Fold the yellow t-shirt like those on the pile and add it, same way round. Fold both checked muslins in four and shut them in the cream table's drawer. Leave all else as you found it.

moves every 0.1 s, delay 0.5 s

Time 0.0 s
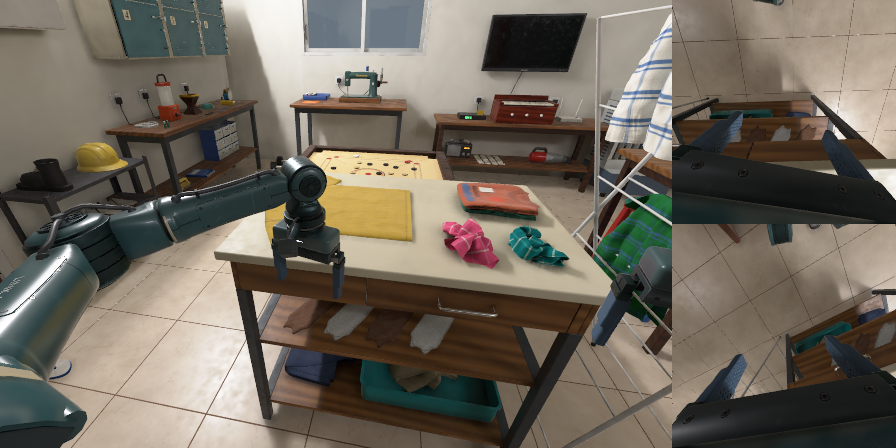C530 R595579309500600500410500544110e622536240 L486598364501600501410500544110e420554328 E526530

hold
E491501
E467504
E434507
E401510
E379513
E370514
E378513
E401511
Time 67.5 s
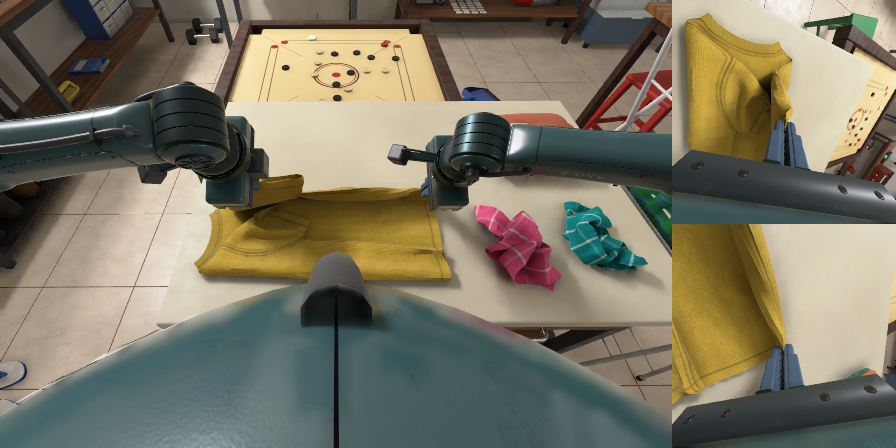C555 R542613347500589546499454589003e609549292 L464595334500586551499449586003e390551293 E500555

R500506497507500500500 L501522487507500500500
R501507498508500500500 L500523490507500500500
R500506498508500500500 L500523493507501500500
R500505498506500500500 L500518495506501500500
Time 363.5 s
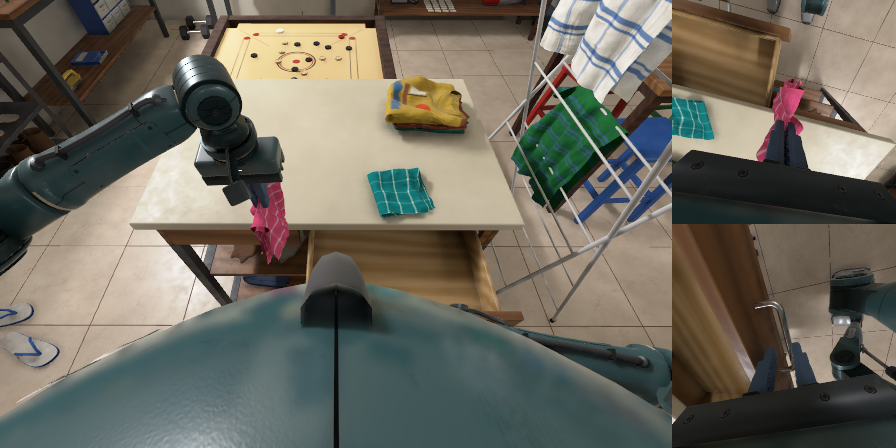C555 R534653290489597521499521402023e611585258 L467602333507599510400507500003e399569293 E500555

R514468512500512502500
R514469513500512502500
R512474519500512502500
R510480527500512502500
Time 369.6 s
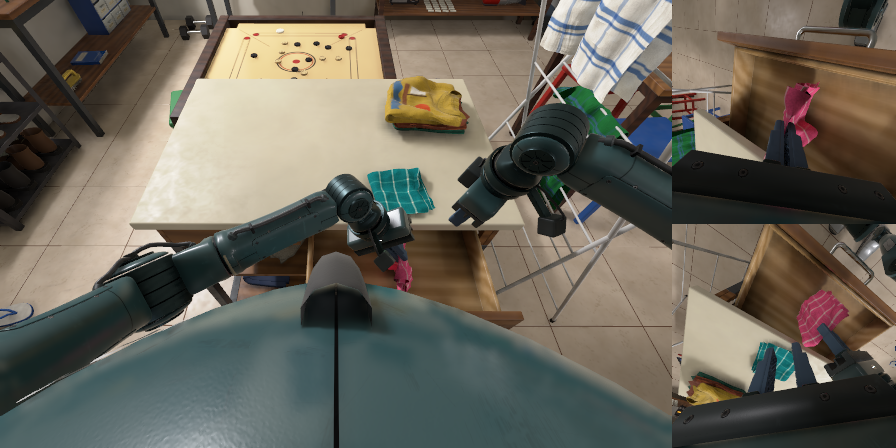C555 R553610331493597525430513430023e615569272 L532638327553585500415553500003e439592289 E500555

hold
L498504500
L495509500
L491513500
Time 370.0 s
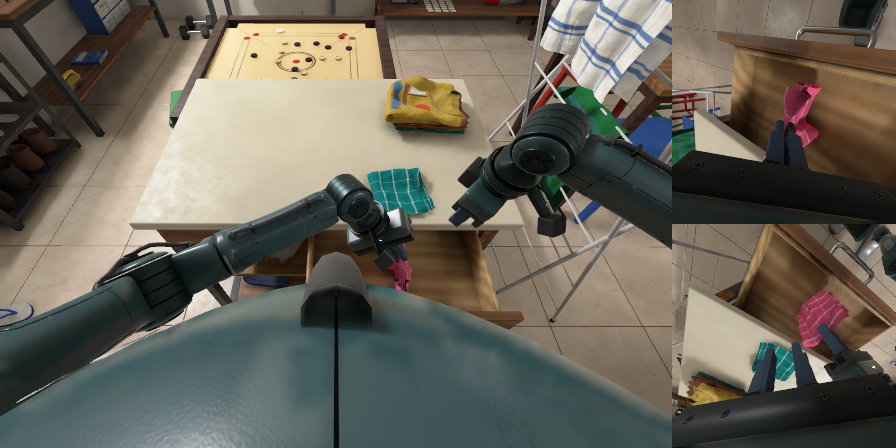C555 R553610331493597525430513430023e615569272 L532638327553585500415553500003e439592289 E500555

L489515500
L488516500
L487516500500500501500
L486515500
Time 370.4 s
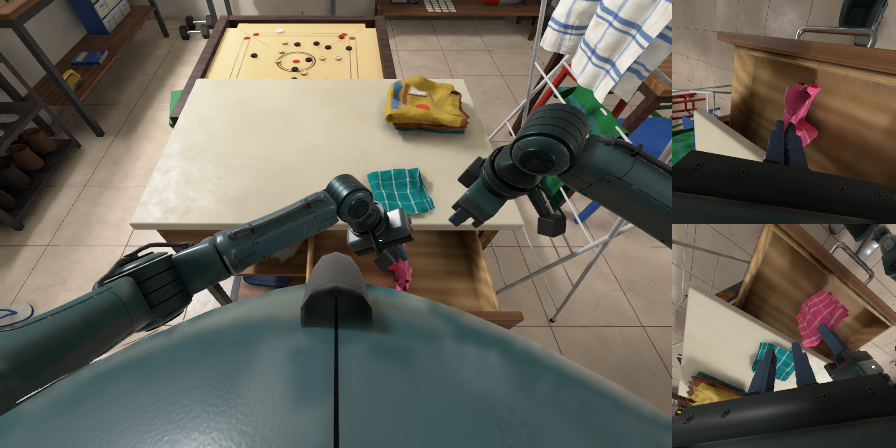C555 R553610331493597525430513430023e615569272 L531640327553585500415553500003e438593288 E500555

L485514500500500501500
L485514500500500502500
L486514500
L488511500500500501500
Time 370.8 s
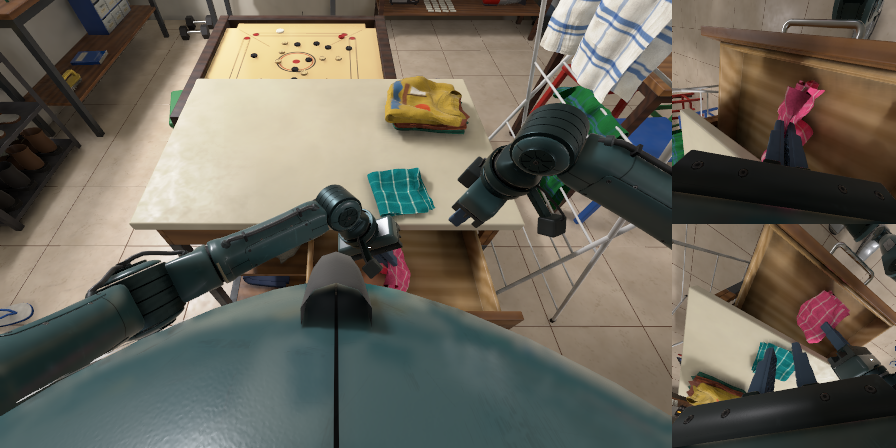C555 R553610331493597525430513430023e615569272 L527646327553585500415553500003e435595286 E500555

L492507500
L497503500
hold
hold
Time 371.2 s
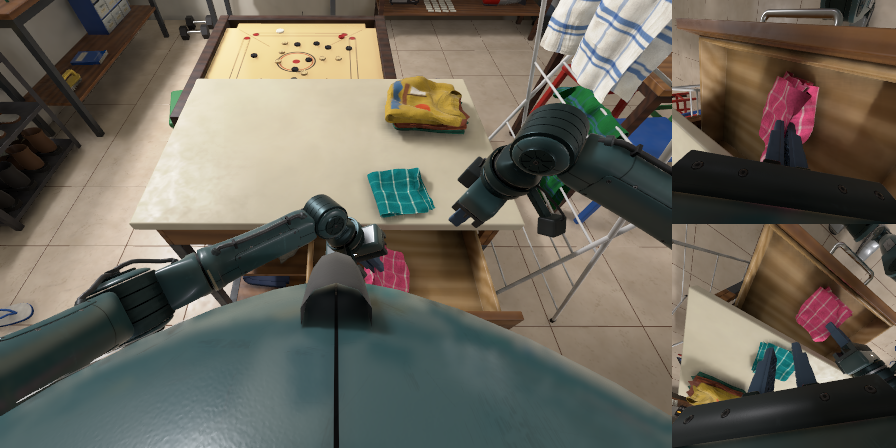C555 R553610331493597525430513430023e615569272 L520653327551586500414551500003e431596284 E500555

hold
hold
hold
hold
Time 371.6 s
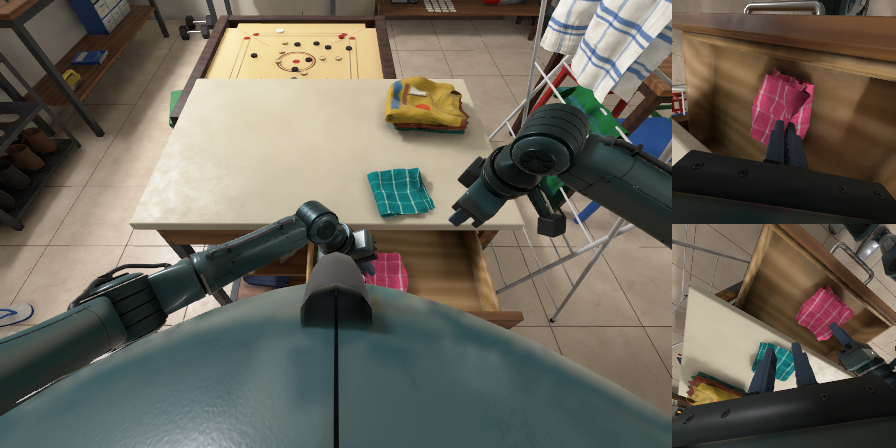C555 R553610331493597525430513430023e615569272 L517655327550586500414550500003e430596283 E500555

R505498500 L503494500
R510497500 L506489500500500499500
R514495500 L510484500500500498500e501495506
R517494500 L512481500500500498500
R518495500 L515480500500500497500
R517497500 L518482500500500497500
R515497500 L519483500500500497500
R514498500 L519485501500500497500
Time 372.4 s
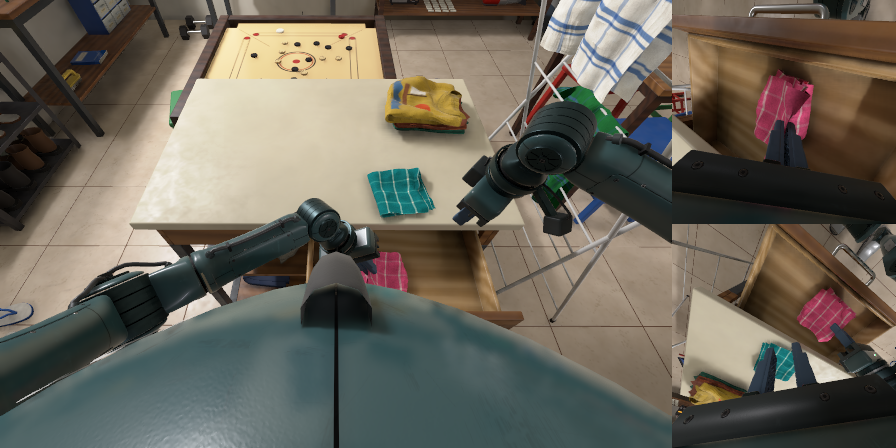C555 R556609331493597525430513430023e618567270 L519652327551586500414551500003e430595284 E500555

R513498500 L521488500500500497500
R511499500 L521492500500500497500
R509499500 L523496500
R509500500 L524500500500500498500
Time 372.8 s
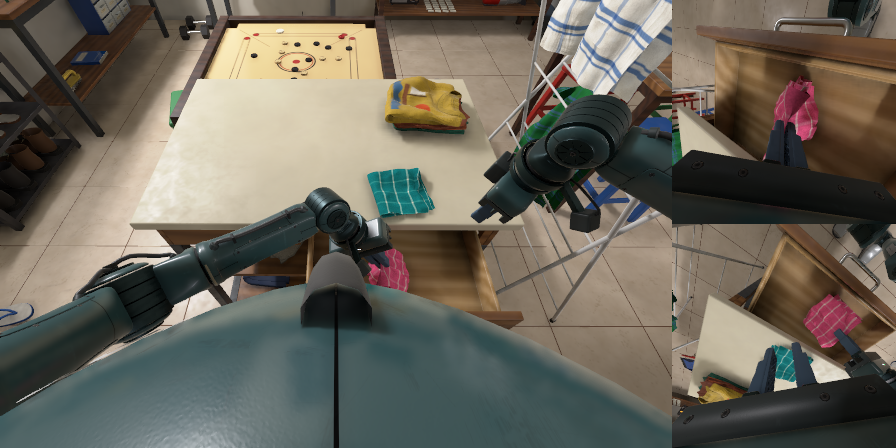C555 R564607331493597524430513430023e622563266 L526644327555584500416555500003e434594286 E500555

R508500500 L525502500500500497500
R507500500 L524502500
R506500500 L518501500500499498500
R504500500 L512501500
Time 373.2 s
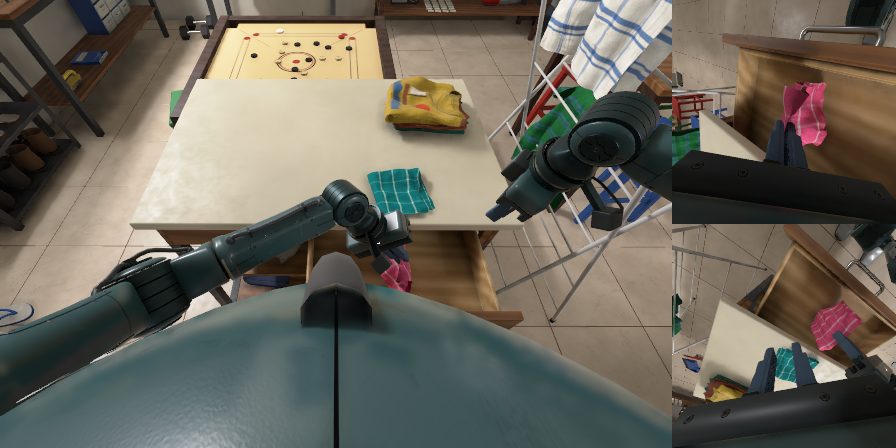C555 R569606331493597524430513430023e624561263 L535639327558581500419558500003e441593288 E500555

L506501500
hold
L500500500
R500500500
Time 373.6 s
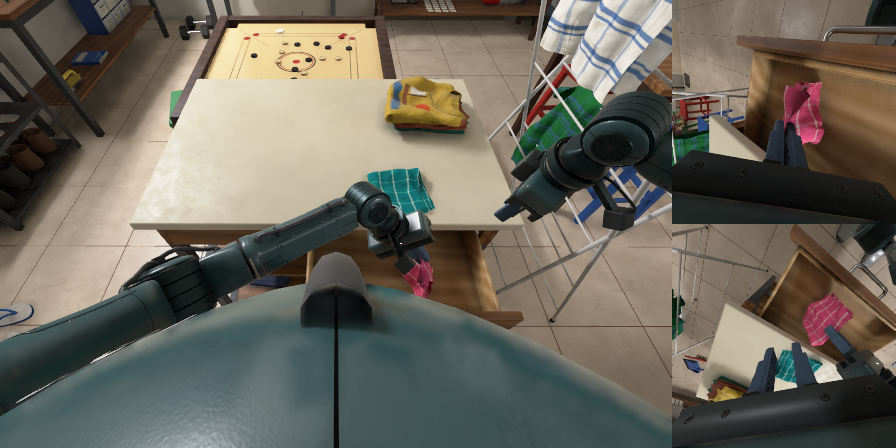C555 R573606331493597524430513430023e625559261 L546640327561579500421561500003e450593287 E500555

hold
hold
hold
hold
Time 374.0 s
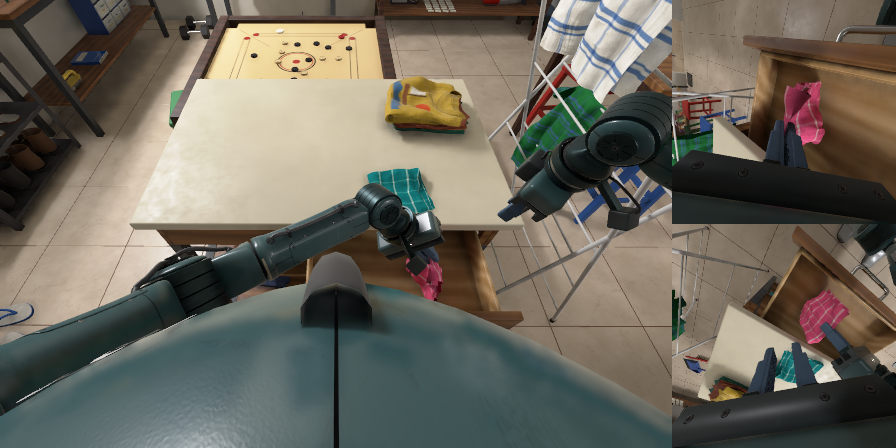C555 R573606331493597525430513430023e625559261 L548640327561579500421561500003e451593287 E500555

hold
hold
hold
L495503500500500499500
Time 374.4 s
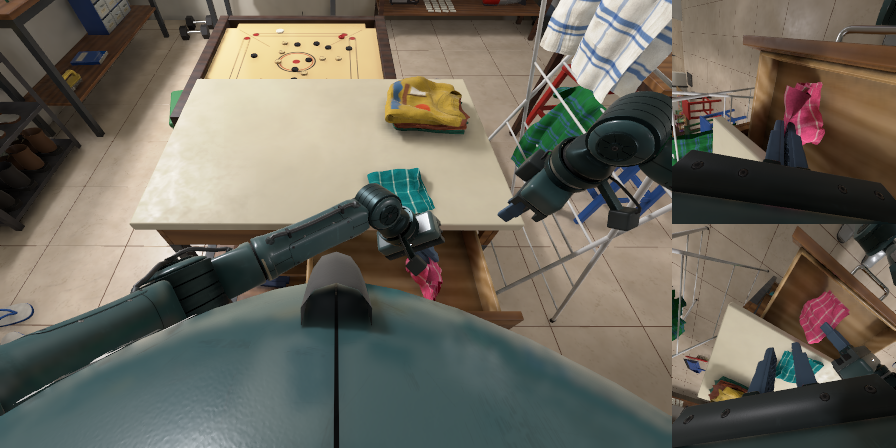C555 R573606331493597524430513430023e625559261 L548640327561579500421561500003e451593287 E500555

L490506500
L486508500500500498500
L483509500500500497500
L480509500
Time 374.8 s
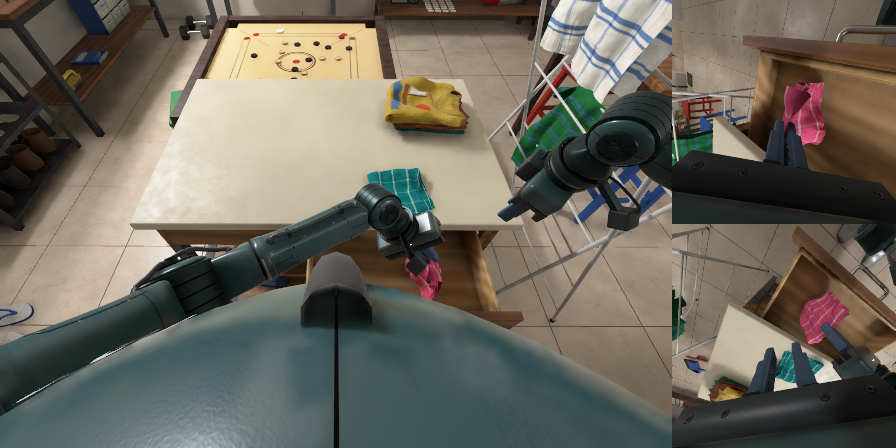C555 R573606331493597524430513430023e625559261 L548640327561579500421561500003e451593287 E500555

L479507500
L478506500
L478505500e480501498
L478505500
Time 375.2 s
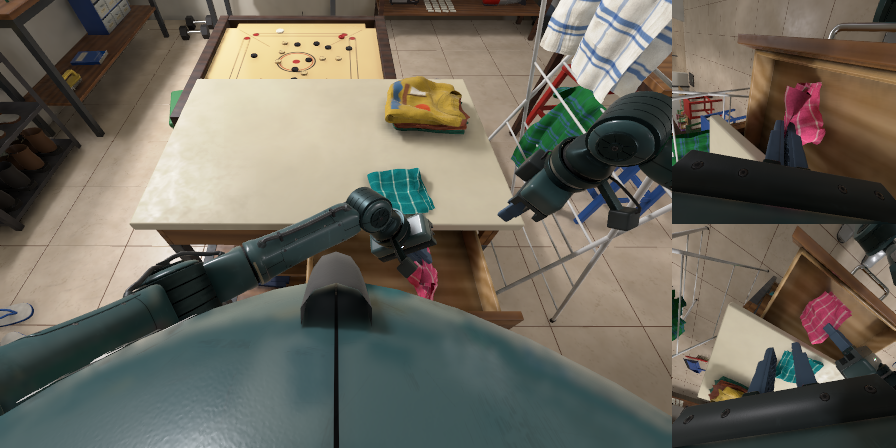C555 R573606331493597524430513430023e625559261 L543643327563577500423563500003e445595285 E500555

L478505500500501501500
L477505500500501502500
L478505500500500502500
L483504500
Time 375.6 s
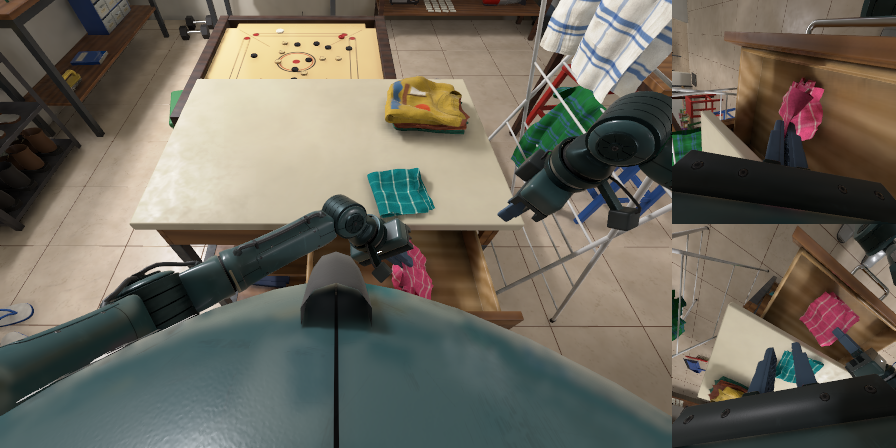C555 R573606331493597525430513430023e625559261 L534646327564577500423564500003e437597283 E500555

L489502500499500501500
L494501500
hold
hold
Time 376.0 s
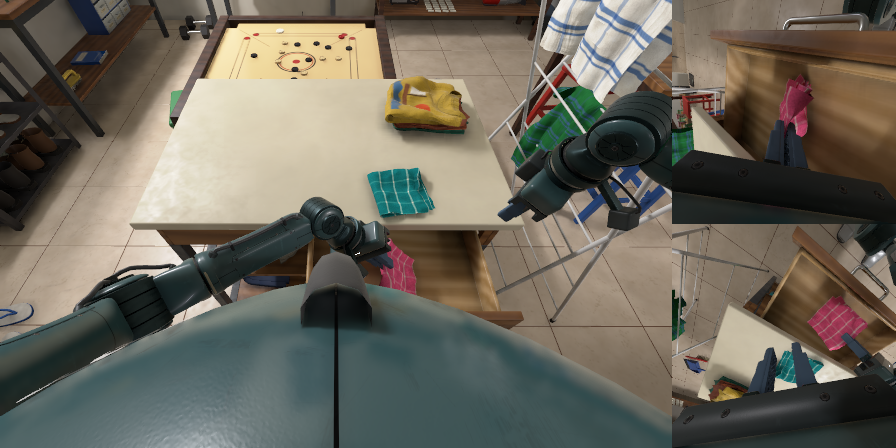C555 R573606331493597524430513430023e625559261 L524648327562578500422562500003e429597282 E500555

hold
hold
hold
L496503500500500501500
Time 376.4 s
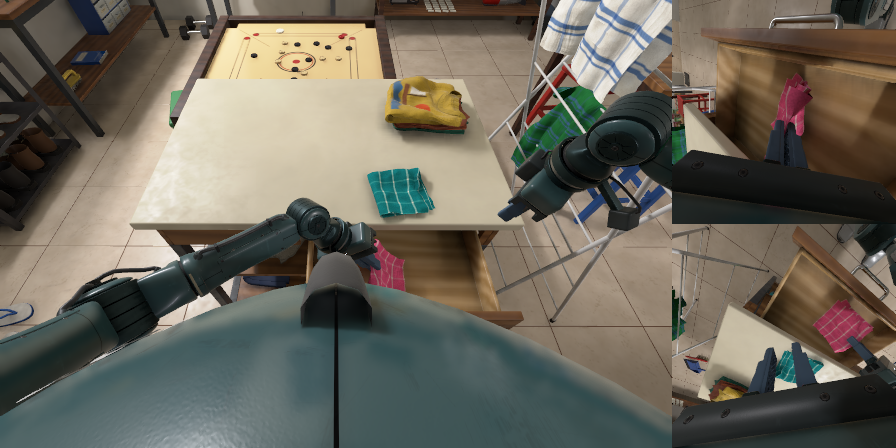C555 R573606331493597524430513430023e626559261 L520649327562579500421562500003e427597281 E500555

L490506500501500502500
L485509500500500504500
L483510500500500505500
L481512501500500505500
L482513500500500506500
L482515500500500507500
L483515500500500508500
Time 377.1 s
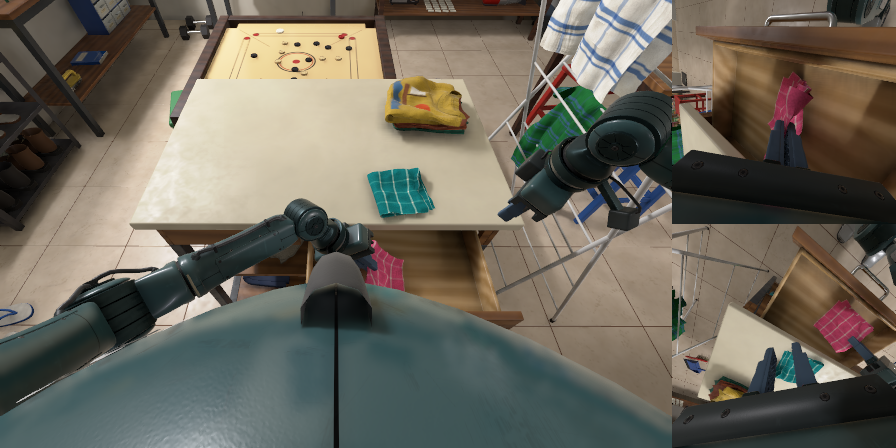C555 R573606331493597524430513430023e625559261 L517651327560580500420560500003e425597281 E500555

L484517500500500509500
L486517500500500508500
L489513500500500506500
L492509500500500504500
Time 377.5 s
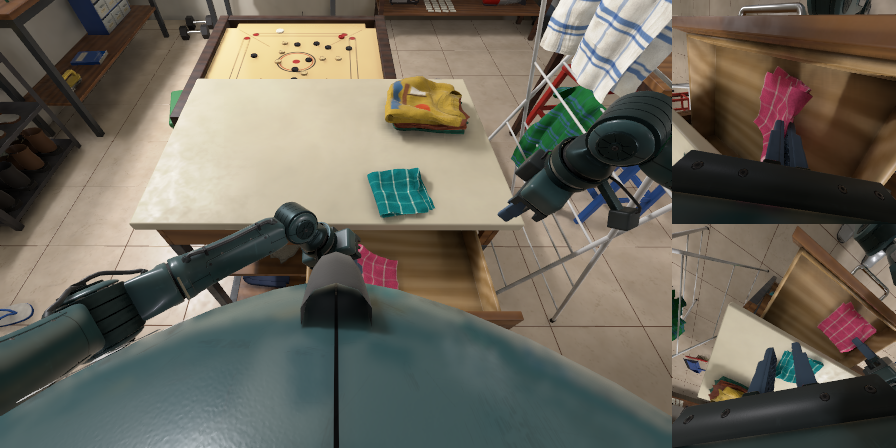C555 R573606331493597524430513430023e626559261 L509656327552585500415552500003e423596280 E500555

L496505500500500502500
L499502500500500501500
hold
hold
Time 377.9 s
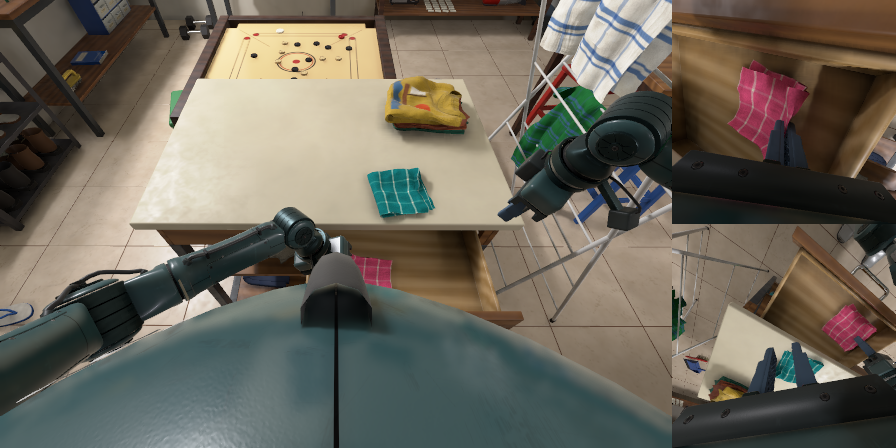C555 R573606331493597524430513430023e625559261 L502664327542591500409542500003e423596281 E500555

L500499500500500500525
hold
hold
hold
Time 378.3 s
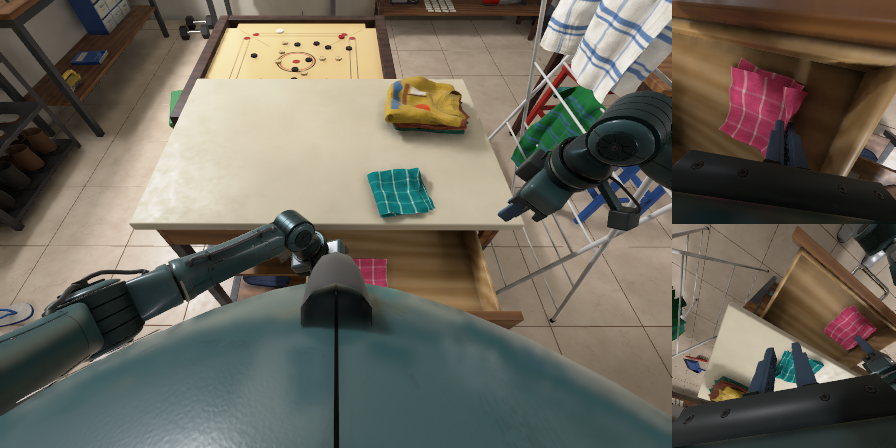C555 R573606331493597524430513430023e626559261 L500665327539592500408539500003e423596281 E500555

hold
hold
hold
hold
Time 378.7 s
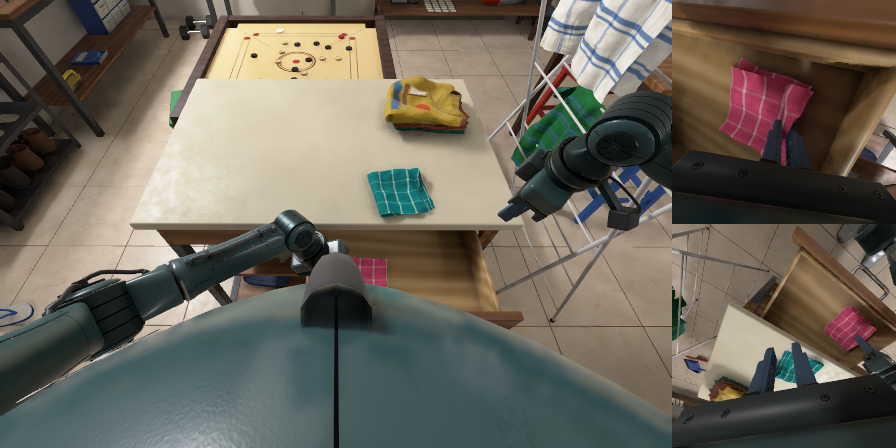C555 R573606331493597524430513430023e626559261 L500665327539592500408539500017e423596281 E500555

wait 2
L497496500
L493491500500500501500
L491486500500500502500e488493504
L491482500500500502500
L493480500
L495479500500500501500
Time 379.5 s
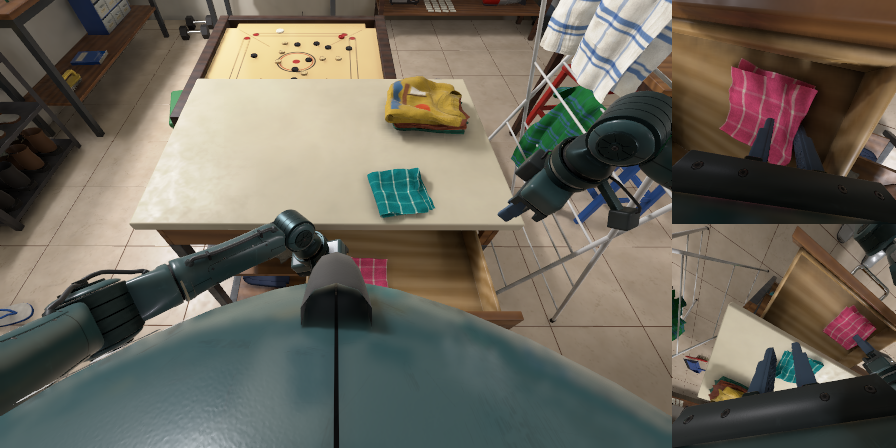C555 R573606331493597524430513430023e625559261 L500665327539592500408539500028e422596281 E500555

L496478501
L496478501
L494478500
L493479500
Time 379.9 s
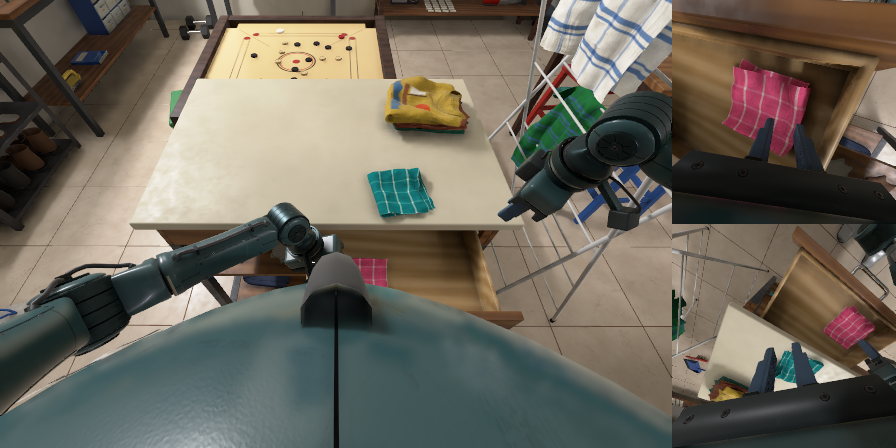C555 R573606331493597524430513430023e626559261 L497658327537593500407537500028e417593282 E500555

L493479500500500499500
L493479500
L495483500
L497489501
